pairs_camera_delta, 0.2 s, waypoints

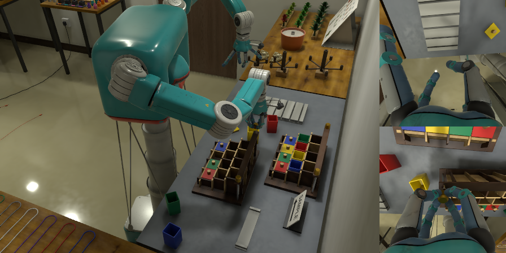R 266 -7 1410, 6 79 60, -91 29 -30, 12, tips 0 -12 122, 13 0 122, 0 13 122, -12 0 122. L 247 -300 1662, 4 78 63, 28 59 -76, 23, tips 0 18 123, 96 0 108, 0 -18 123, -92 0 112. Base. Camera 1045, -5 -78 -62

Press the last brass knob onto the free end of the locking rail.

R: position x=+0 y=+1 z=+0 grip=-12 thumb thumb_x=+0 thumb_y=+27 thumb_z=-21 index index_x=-38 index_y=+0 index_z=-35 middle middle_x=+0 middle_y=-38 middle_z=-35 ring ring_x=+38 ring_y=+0 ring_z=-35 | L: position x=+0 y=+0 z=+0 rotation rx=+0.0 ry=+0.1 rz=+0.0 grip=-1 thumb thumb_x=+0 thumb_y=-1 thumb_z=+0 index index_x=+0 index_y=+0 index_z=+0 middle middle_x=+0 middle_y=+0 middle_z=+0 ring ring_x=-2 ring_y=+0 ring_z=-2 | base forward=+0 left=+0 turn_left=+0.0
